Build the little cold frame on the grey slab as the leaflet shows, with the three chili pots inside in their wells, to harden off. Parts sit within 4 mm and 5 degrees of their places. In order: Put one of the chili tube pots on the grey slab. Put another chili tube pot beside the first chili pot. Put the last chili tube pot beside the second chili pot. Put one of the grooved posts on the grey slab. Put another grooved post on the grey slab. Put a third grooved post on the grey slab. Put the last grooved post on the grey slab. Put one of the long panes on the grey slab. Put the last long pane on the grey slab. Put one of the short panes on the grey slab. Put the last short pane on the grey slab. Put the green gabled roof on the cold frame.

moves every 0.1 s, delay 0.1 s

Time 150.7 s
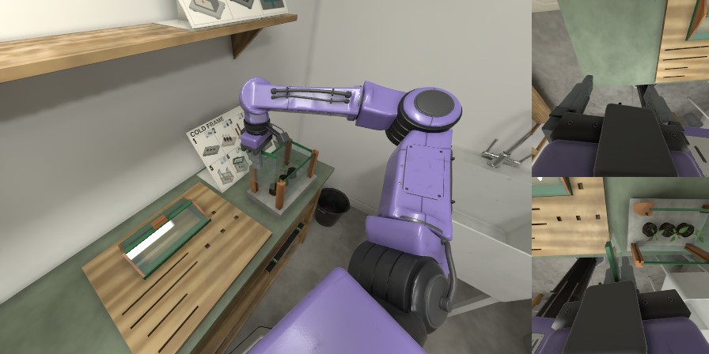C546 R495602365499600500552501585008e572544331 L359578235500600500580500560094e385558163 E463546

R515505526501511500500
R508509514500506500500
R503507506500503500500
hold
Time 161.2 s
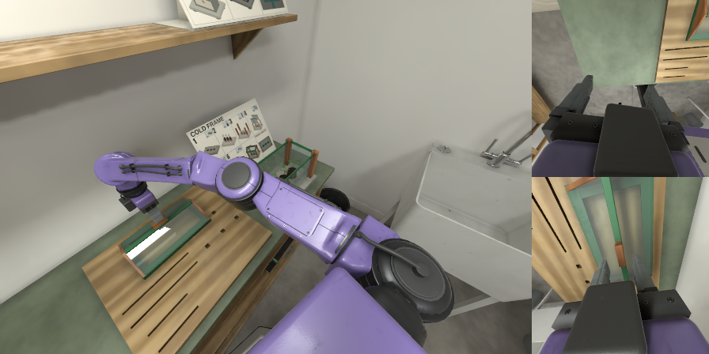C546 R407636338500600500422500562043e488571315 L359578235500600500580500560094e385558163 E463546

R499529500
R500522500
R501514501
R500507500500500501500
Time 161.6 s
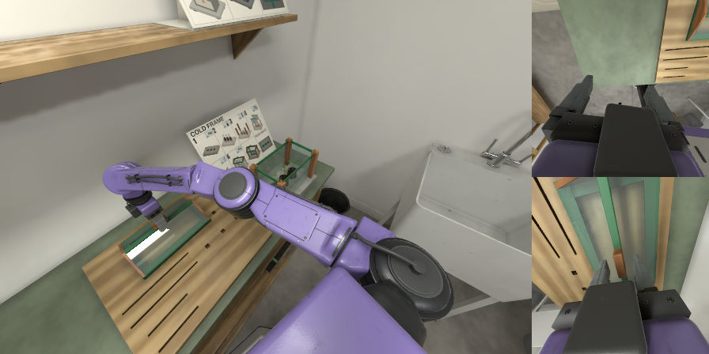C546 R407645338500600500422500562043e487576313 L359578235500600500580500560094e385558163 E463546

hold
hold
R500500500500500500460
R500500500500500500460
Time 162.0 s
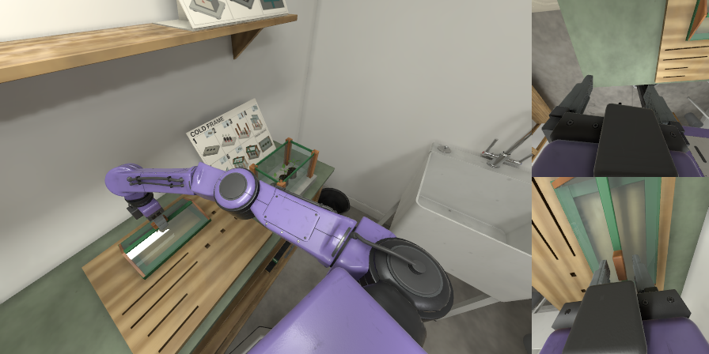C546 R407646338500600500422500562040e487577313 L359578235500600500580500560094e385558163 E463546

R500500500500500500475
hold
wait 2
R501488501e505496505
R504476502
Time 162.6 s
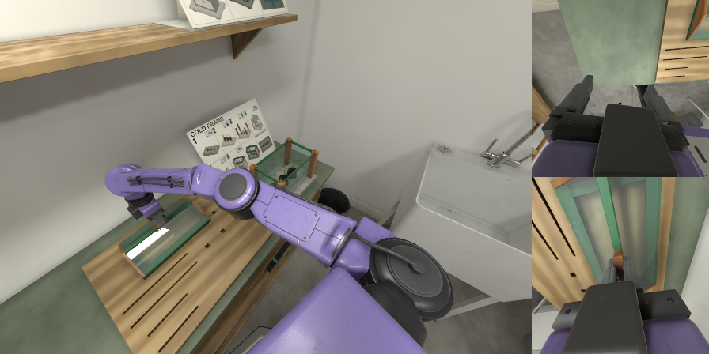C546 R407646338500600500422500562016e486577313 L359578235500600500580500560094e385558163 E463546

R515461508
R527452514
R540450521
R549451525e552465541
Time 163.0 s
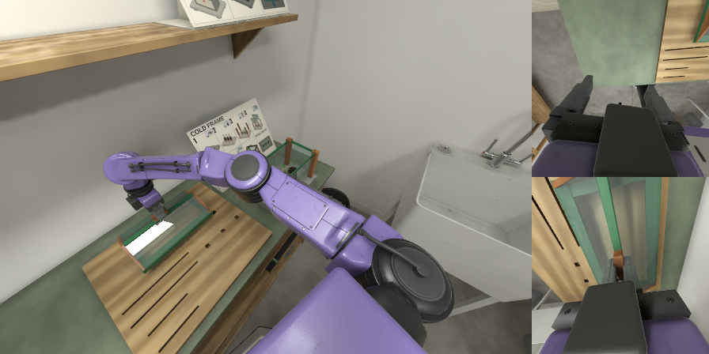C546 R412635340499600500422499562016e492571320 L359578235500600500580500560094e385557163 E463546

R554454528
R555455529499501500500
R556456529
R555456529
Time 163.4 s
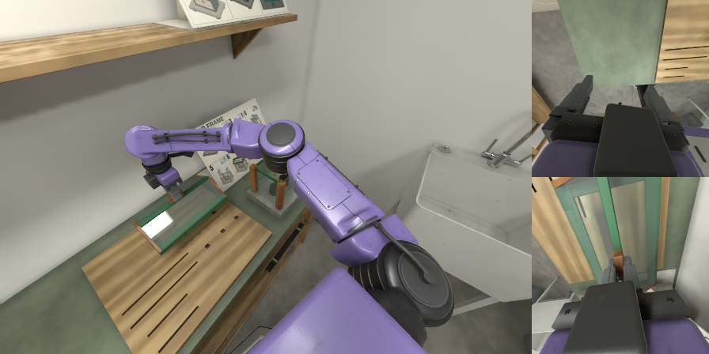C546 R428621349499600500422499562016e508560331 L359578235500600500580500560094e385558163 E463546

R556456528500501499500e552479515
R556457529
R558461530
R559466532
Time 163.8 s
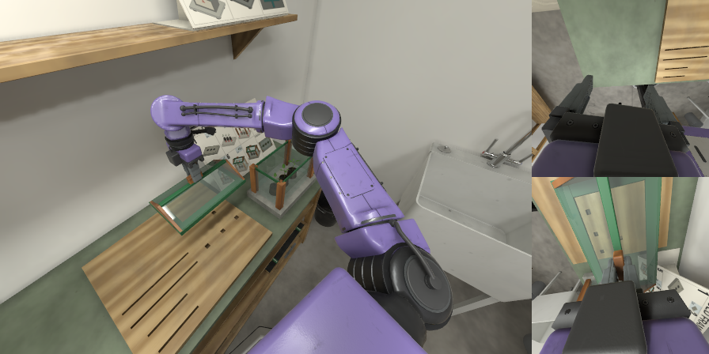C546 R445608358499600500422500563016e525553337 L359578235500600500580500560094e385558163 E463546

R562475533500501500500e553494506
R565484534e552501506
R567491535e553506504
R567495535e551509502
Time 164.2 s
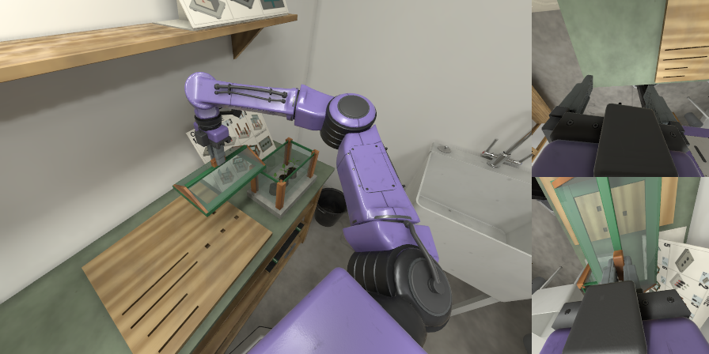C546 R464601368499600500423499563016e541550339 L359578235500600500580500560094e385558163 E463546

R567497535
R567498535500501499500
R567498535
R567498536500502500500
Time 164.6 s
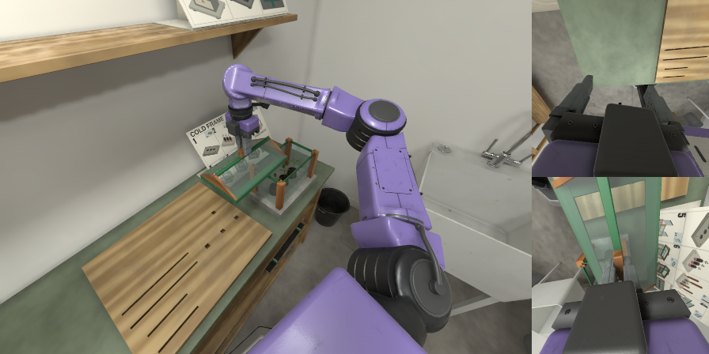C546 R485600379500600500423500564016e557553339 L359578235500600500580500560094e385558163 E463546

R567498535
R567498535e533513493
R565498534e527513494
R560499531
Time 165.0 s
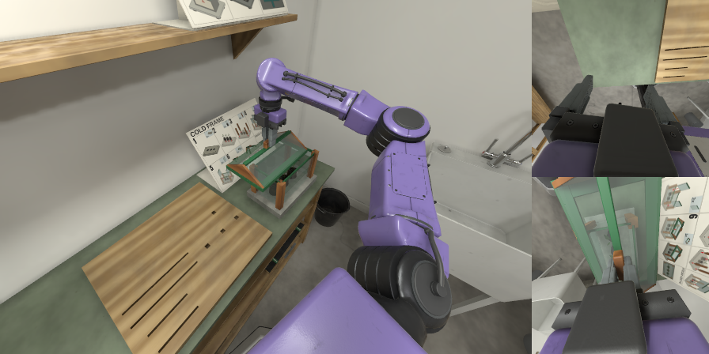C546 R505599390499600500424499565016e569556337 L359578235500600500580500560094e385558163 E463546

R546506524500501499500
R529512515
R515512507
hold
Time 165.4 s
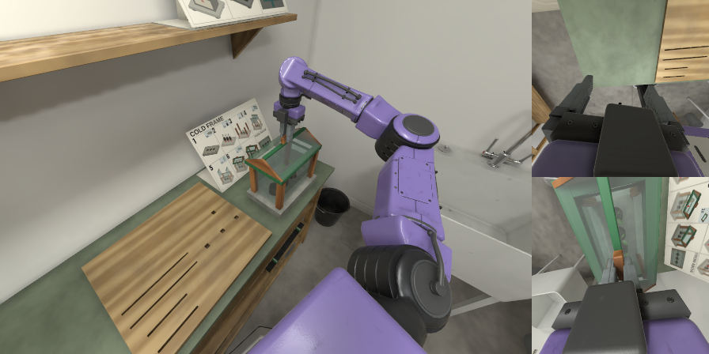C546 R519601397500600500424500565016e574559335 L358578235500600500580500560094e385557163 E463546

hold
hold
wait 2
R499501499
R498502499
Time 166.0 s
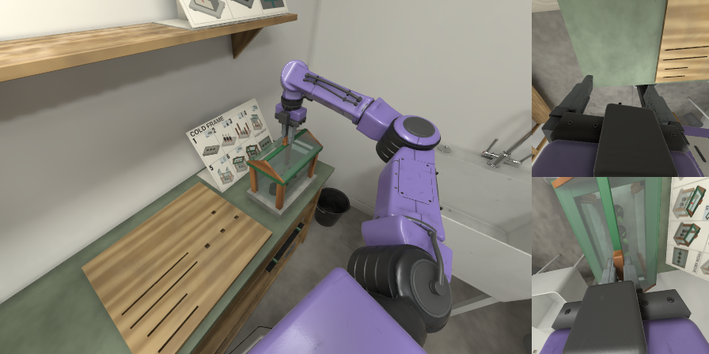C546 R520603398500600500424500565016e575560335 L359578235500600500580500560094e385557163 E463546

R498504499
R499505499
R500506499
R500507499
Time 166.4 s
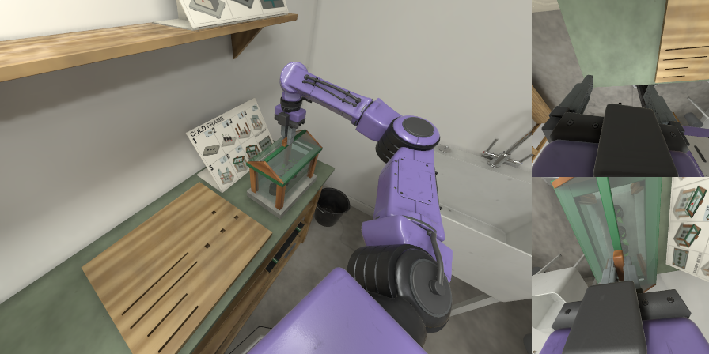C546 R520604398500600500424500565016e575560335 L359578235500600500580500560094e385557163 E463546

R500507500
R500506500
R500504500
hold
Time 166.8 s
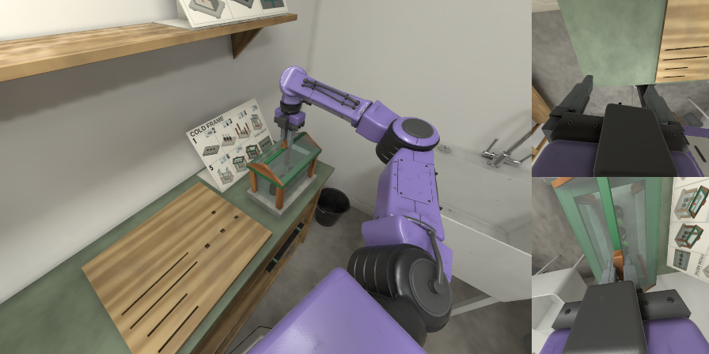C546 R520607398500600500424500565016e576561335 L359578235500600500580500560094e385557163 E463546

hold
R501500499
hold
hold
R500501500500500500520
